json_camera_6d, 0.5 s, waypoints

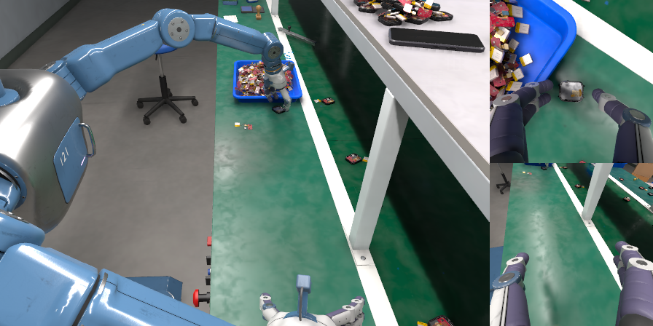R 105 227 603, 28 -1 96, 96 1 -28, 126, tips 0 -75 146, 12 74 147, -12 74 147. L 124 -219 1363, 20 62 76, 55 57 -61, 61, tips 0 41 145, 12 -35 145, -12 -39 146. Camera 1448, 0 -79 -61
{"right": {"position": [0.105, 0.227, 0.603], "rotation": [0.007, -1.000, -0.007, 0.960, 0.009, -0.281], "gripper": 0.126, "thumb": [0.000, -0.075, 0.146], "index": [0.012, 0.074, 0.147], "middle": [-0.012, 0.074, 0.147]}, "left": {"position": [0.124, -0.219, 1.363], "rotation": [0.809, -0.543, 0.225, 0.552, 0.571, -0.607], "gripper": 0.061, "thumb": [0.000, 0.041, 0.145], "index": [0.012, -0.035, 0.145], "middle": [-0.012, -0.039, 0.146]}}

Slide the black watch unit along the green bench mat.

{"right": {"position": [0.106, 0.226, 0.605], "rotation": [0.008, -1.000, -0.005, 0.960, 0.009, -0.280], "gripper": 0.126, "thumb": [0.000, -0.075, 0.146], "index": [0.012, 0.074, 0.147], "middle": [-0.012, 0.074, 0.147]}, "left": {"position": [0.125, -0.214, 1.371], "rotation": [0.810, -0.540, 0.229, 0.552, 0.568, -0.611], "gripper": 0.066, "thumb": [0.000, 0.040, 0.145], "index": [0.012, -0.045, 0.148], "middle": [-0.012, -0.040, 0.146]}}
